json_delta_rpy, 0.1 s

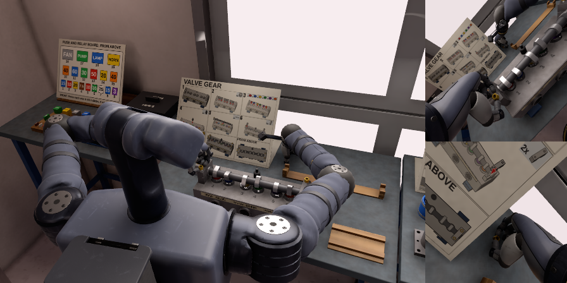R 747 -212 -4, 1 0 -100, 100 3 1, 2, tips 18 34 106, 19 58 108, 7 43 69, -9 40 61, -21 39 55. L 461 45 150, 0 1 -100, -90 43 1, 11, tips 17 -29 106, 17 -66 108, 7 -44 74, -10 -41 66, -22 -39 60. Base. Camera -350 -263 874, 78 25 -58, 25 -97 -8

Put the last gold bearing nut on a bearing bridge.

{"right": {"position": {"x": -1.4, "y": -0.1, "z": 9.2}, "grip": 0.00, "middle": {"middle_x": 0.0, "middle_y": 0.0, "middle_z": -1.0}, "little": {"little_x": -0.5, "little_y": 0.1, "little_z": -1.5}}, "left": {"position": {"x": 0.0, "y": 0.0, "z": 5.0}, "grip": 0.08, "thumb": {"thumb_x": 0.0, "thumb_y": 1.0, "thumb_z": 0.0}, "index": {"index_x": 0.0, "index_y": -1.0, "index_z": -1.0}}}
